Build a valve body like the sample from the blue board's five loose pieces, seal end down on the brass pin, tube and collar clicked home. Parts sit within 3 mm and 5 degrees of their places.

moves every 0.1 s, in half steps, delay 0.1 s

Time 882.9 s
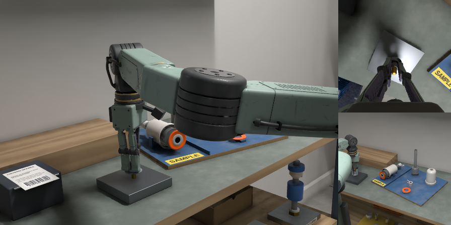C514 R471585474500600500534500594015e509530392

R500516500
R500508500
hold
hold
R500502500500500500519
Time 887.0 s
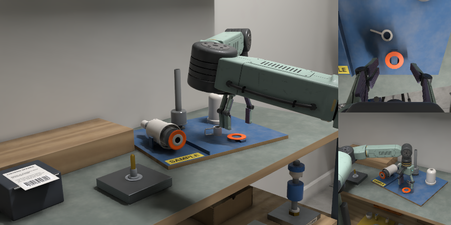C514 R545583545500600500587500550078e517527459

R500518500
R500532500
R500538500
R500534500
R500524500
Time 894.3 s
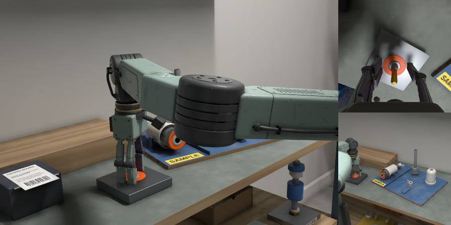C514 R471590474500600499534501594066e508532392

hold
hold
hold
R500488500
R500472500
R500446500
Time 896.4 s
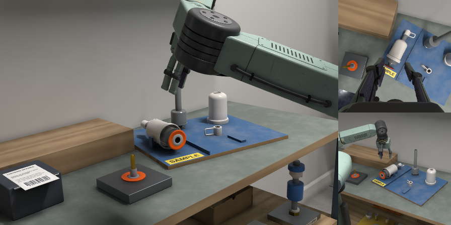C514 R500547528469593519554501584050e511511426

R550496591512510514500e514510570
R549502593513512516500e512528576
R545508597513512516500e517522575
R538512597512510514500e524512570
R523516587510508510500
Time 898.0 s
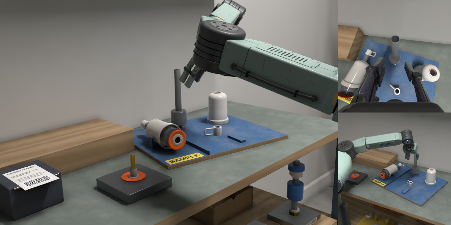C514 R513552570456582537565500576050e520517460

R461528536
R460528535
R465524531
R473520522
R483514515
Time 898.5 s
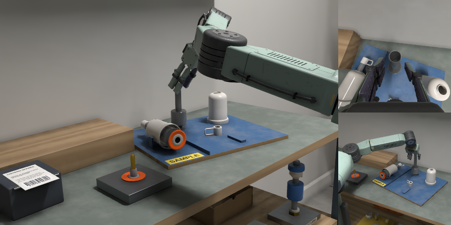C514 R503559579456582537565500576050e523522467

R491506508
hold
hold
R498500499500500500460
R498500499500500500460
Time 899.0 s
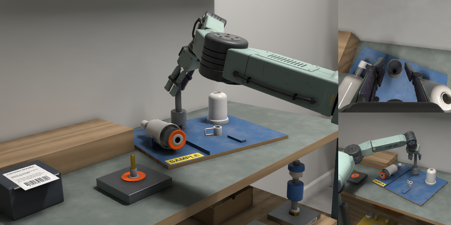C514 R501561581456582537565500576050e524523468

R500500500500500500460
R502500501500500500460
R500500500500500500465
hold
hold
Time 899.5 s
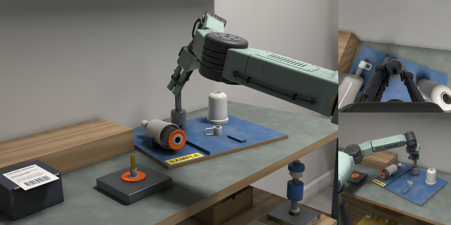C514 R501561581456582537565500576020e524523468

hold
R500498500
R502488501
R502474501
R500458500
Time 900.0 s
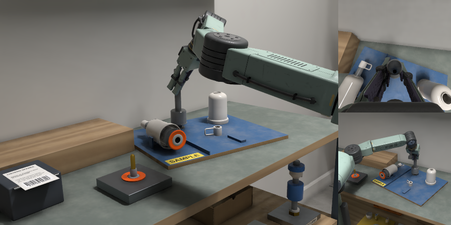C514 R501560581456582537565500576019e524523468

R500448500
R500456500
R500470500
R500484500
R500490500
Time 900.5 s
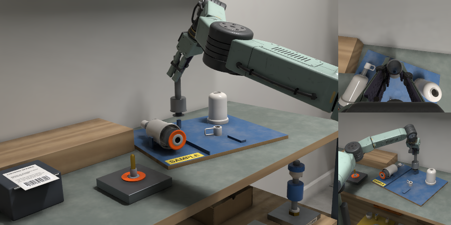C514 R501549581457582537565500576019e527518470

hold
hold
hold
R498488496
R497474488500498500500
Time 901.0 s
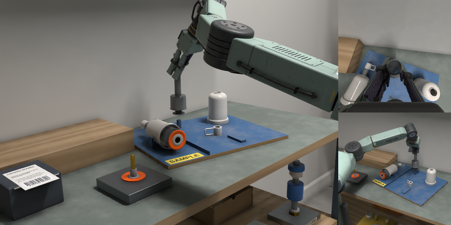C514 R501548581456582537565500576019e527517470

R490460464500494500500
R482452439500492500500
R473450418500492500500e466476437
R472456409500490500500
R471464405498490499500e464492426
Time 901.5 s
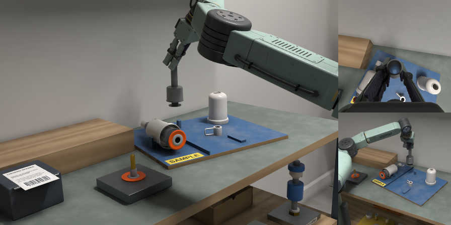C514 R497537568454582535561500579019e522511460

R471468401498490499500e465504429
R468472398498490499500e468500424
R468474398497490500500e477492420
R470480400498490499500
R468484395498490499500
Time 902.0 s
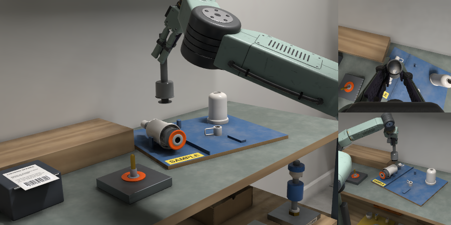C514 R490528541451581531554500584019e514510438

R468490393498490499500
R469494394498490499500
R468500393498488499500e493512413
R468506393498488499500
R468512398498490499500
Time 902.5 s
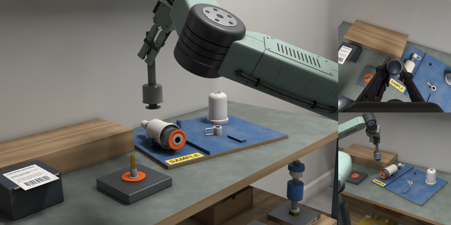C514 R482526512448582526545500589019e511510413

R468516398498490499500e512508407
R468522395498490499500
R470528400500490500500
R474536413500492500500
R479542430498494499500
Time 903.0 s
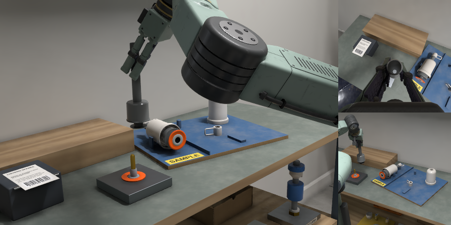C514 R474531484446582521537500593019e514515388

R488540457
R495530483
R498518496
R498510499
R500504500
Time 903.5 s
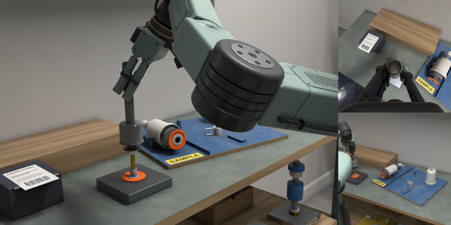C514 R471540474446582519534500594019e516521378

hold
hold
R500512500
R500528500
R498540499
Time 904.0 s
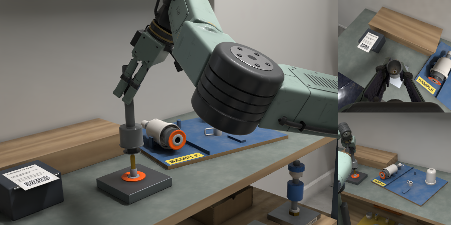C514 R471542474446582519534500594019e516522378

R498546499e496530492
R501540498
R500530500
R502526501
R502526501
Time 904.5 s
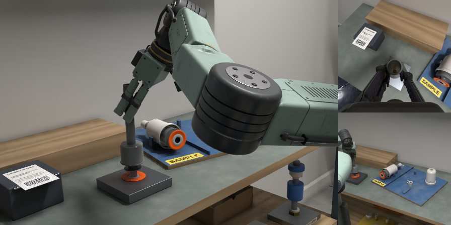C514 R470552474446582519534500594019e515528376

R500528500
R500526500
R500522500
R500530500
hold
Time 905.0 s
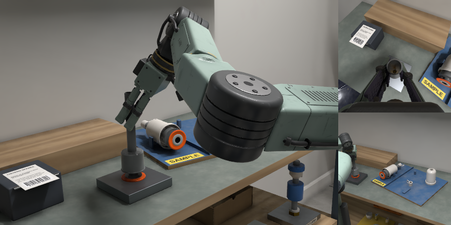C514 R471557474445581520534500594019e515530375

hold
R497518500
R497506500
R497496500
R500486500
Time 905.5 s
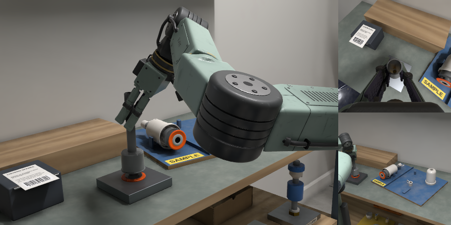C514 R471557474446582520534500594019e515530375

R500484500
R500490500
hold
R500498500
hold
hold
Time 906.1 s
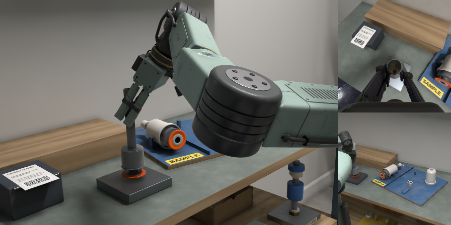C514 R471554474446582519534500594019e515528376

R500504500
R500510500
R500512500
R500510500500500500525
R500506500
hold
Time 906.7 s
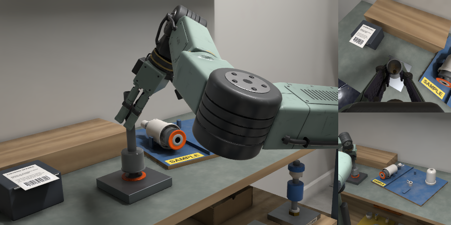C514 R471557474446582519534500594020e515529375

hold
hold
hold
R501500498
R510492497
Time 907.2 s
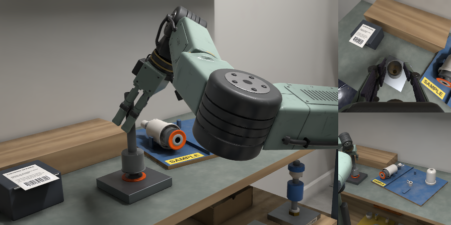C514 R471557474446582519534500594045e515529375

R522482492e503498492
R542464485
R561452484500500500540
R572458516502504501540
R575474554500508503540
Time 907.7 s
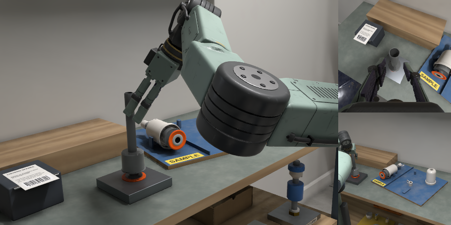C514 R479550471446582520534500594046e517526373

R572488580500512503540
R564498589500514503535e473480579
R558504594500514503500
R555506598503514502500
R555506595505514504500
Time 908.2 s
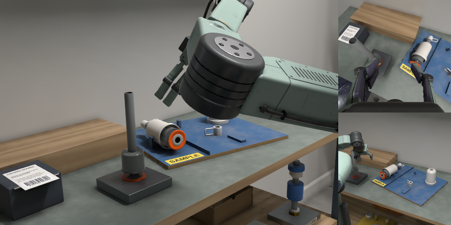C514 R498546492446580526544501590086e512518391

R555506598505516504500
R552508595502516504500e492494591
R554508596502516504500e497496594
R555508598503514502500e502496591
R557508599505516504500e508496593
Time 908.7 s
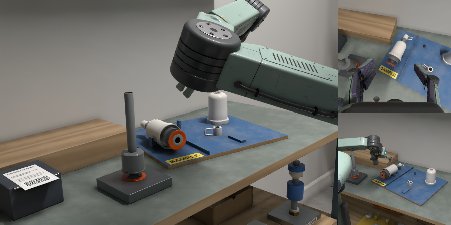C514 R512548519447577535556501583095e509515415

R555508598505516504500e512498588
R552506595505514504500e517500585
R554508596505514504500e521504586
R554508596503516502500e525506584
R552508595505516504500e528508581
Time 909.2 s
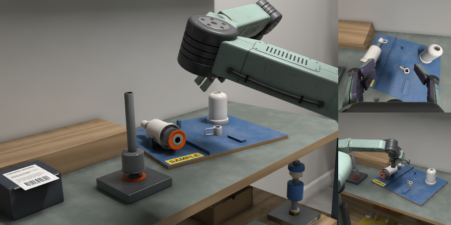C514 R527551546450575544567501575095e513514441

R551510597506516502500
R548516597506514502500
R545520597505514504500
R538528591503512502500
R525532578504508501500
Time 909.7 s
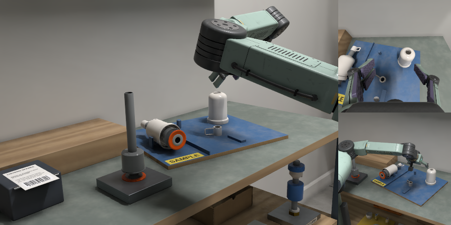C514 R541554573454572553576501565095e522517463

R509532553503506500500
R496528528
R491516511
R493510505
hold
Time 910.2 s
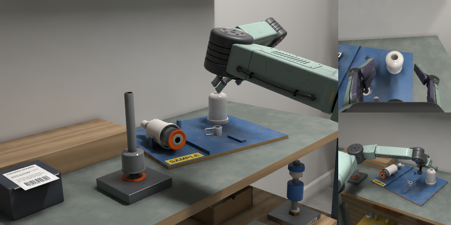C514 R544561585457571555579500562095e527521472

hold
hold
R496510505
R490526513e499522507
R481548524
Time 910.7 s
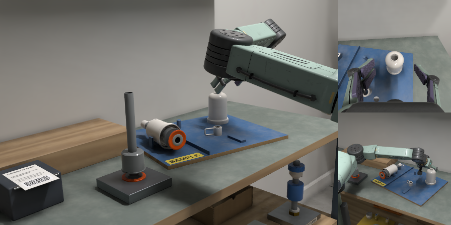C514 R543562586457571556579500562095e527522472

R477562533
R477564533
R479554527
R484540520
R489526514
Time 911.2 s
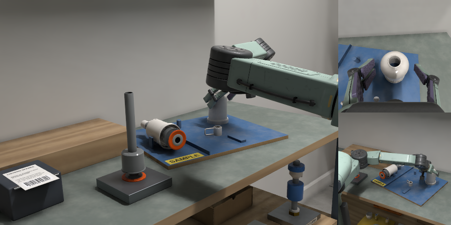C514 R537578594457571555579500562095e528531476

R494514508
hold
hold
R501500498500500500460
hold
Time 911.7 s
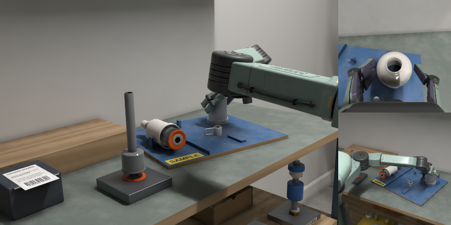C514 R536581596457571556579500562095e529533478

hold
hold
hold
hold
hold
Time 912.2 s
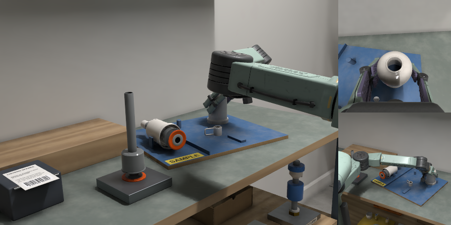C514 R536581596457571556579500562066e529533478

hold
R500498500
R500490500
R500478500
R500462500
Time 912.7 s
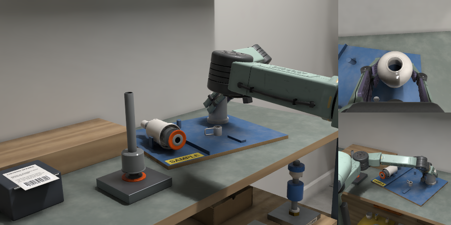C514 R536580596457571556579500562065e529533477

R499452502
R500460500
R500474500
R500486500
R500494500
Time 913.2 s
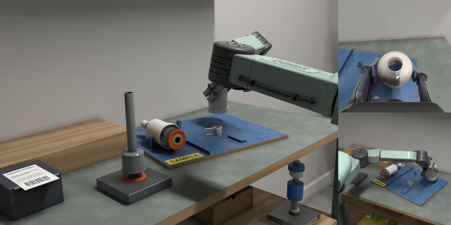C514 R536571596457571556579500562065e530528477

R500498500
hold
hold
R497488495500498500500
R493474487500496500500
R482458465500494500500
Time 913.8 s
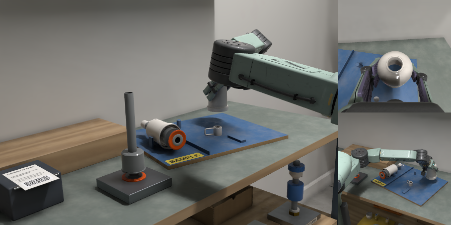C514 R535569595456571555578500562065e530527477

R468448444500490500500e471472456
R457448425500488500500e462472442
R452452413499488502500e459470432
R448454408499488502500e460470425
R450458409498486499500e466472424
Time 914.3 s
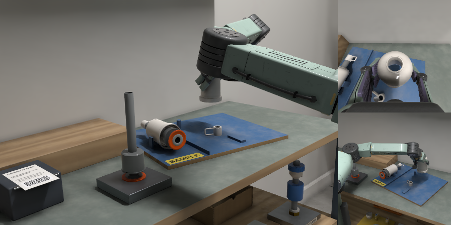C514 R527556579451570552573500569065e522520464

R450462409498486499500e470476425
R448462408498486499500
R448462408498488499500
R448462408498488499500
R447462407499486502500
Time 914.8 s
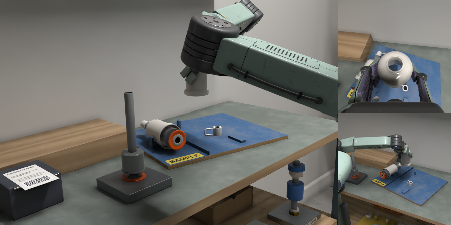C514 R513545553446571546564500577065e514513442

R448464408499486502500e483506425
R448462408498486499500e479526430
R447462407498486499500e487514426
R448462405500486500500e497500421
R448462405500486500500e502496420
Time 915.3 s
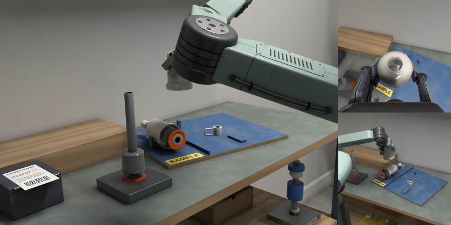C514 R499535528441571539555500584065e509514420

R447462407498488499500e505496423
R448462408498488499500e509496428
R448464405500486500500e512498427
R448466408499486502500e515500430
R448468408499488502500e517502434
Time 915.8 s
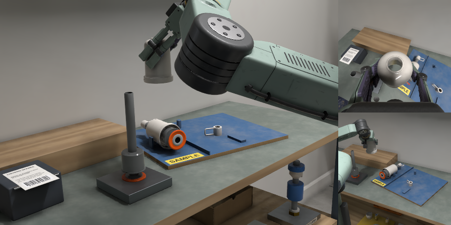C514 R485524502437571532544499590065e511513398

R448472405500488500500e524494427
R451484410500488500500e526496431
R457498422500490500500
R471512449
R486520476
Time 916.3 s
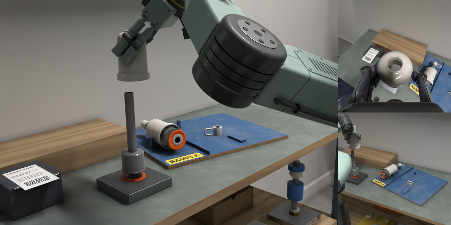C514 R472519477434571525535499594065e517514380

R496518492
R498510499
R500504500
hold
hold
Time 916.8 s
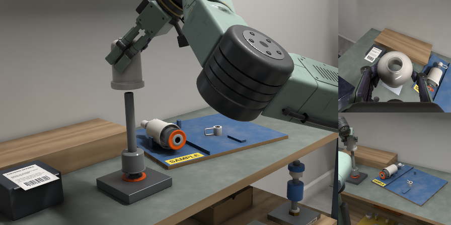C514 R470523474433571524534500594065e518517377

R500514500
R500532500
R500558500
R500578500
R500586500
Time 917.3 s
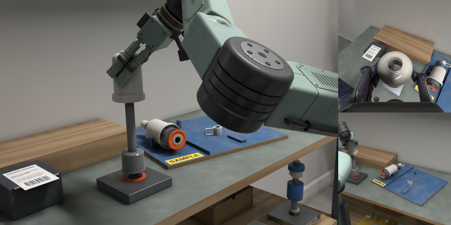C514 R470532474433570524534500594065e518520375

R500584500e495546491
R500570500e495542493
R500560500
R501556498
R501562498
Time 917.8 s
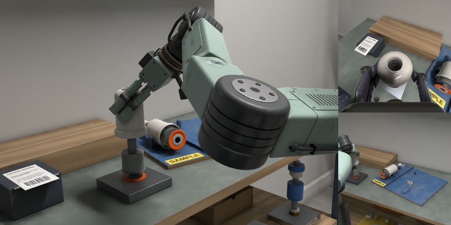C514 R470552474433570524534500594065e517531372

R500574500
R500584500e501544493
R502578501e500544497
R500560500e501536496
R501544498
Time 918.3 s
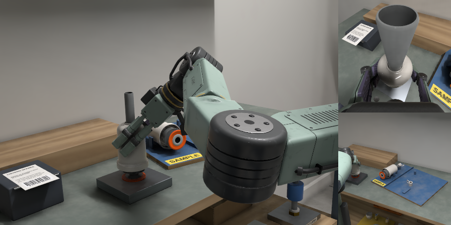C514 R470572474433570524534500594065e517541370

R501530498
R500518500
R500510500
hold
hold
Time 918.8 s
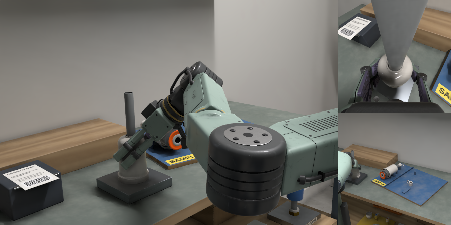C514 R470578474433570524534500594065e517545369

R500502500500500500523
hold
hold
hold
hold
hold
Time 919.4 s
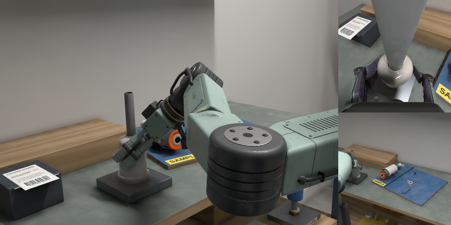C514 R470579474433570524534500594086e517545369

R504496498
R515488494
R532474489
R549456483
R564454497498496496460
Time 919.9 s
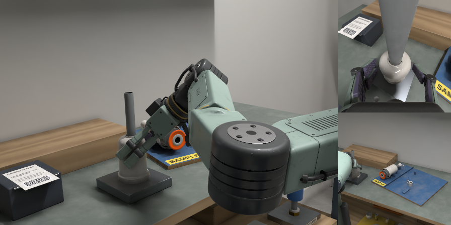C514 R474576473433570525534500594088e518544368

R572462529495492491500e469464555
R570476563494490485500
R565490585493486479500e452442625
R559500593493482474500e465424638
R557502596493480474500e480420635
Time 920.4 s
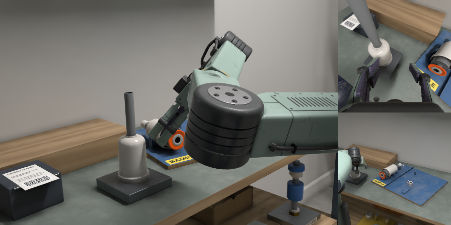C514 R492567483439578517527500596070e511532385

R552504595494482475500e489448629
R551504594497482475500
R551506597498482473500
R551506594497484475500e513480610
R552504595500484474500e521480606
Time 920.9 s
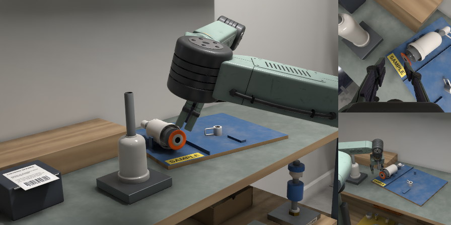C514 R506568509459591504508500600048e507521420

R551502597501482476500
R550506598503482474500
R549508595503484474500
R551508594503484474500
R551514597504482475500
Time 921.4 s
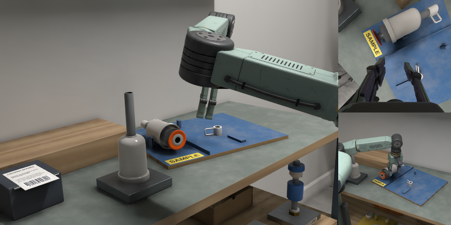C514 R520570536482598498492500600048e513521449

R544524589506484479500
R538536574505488484500
R526540551505494491500
R513536526502498497500
R501526508
